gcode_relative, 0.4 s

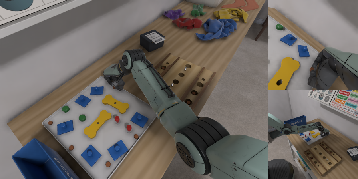R 786 -146 8, 0 0 -100, 100 10 0, 3, tips 22 39 129, 24 69 131, 8 53 83, -13 50 74. Base. Camera 362 101 573, 47 -42 -78, -69 -72 -3

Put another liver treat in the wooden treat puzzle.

G91 G1 X-9.8 Y-9.9 Z46.1 A0.0 B0.0 C-0.2 S0.4
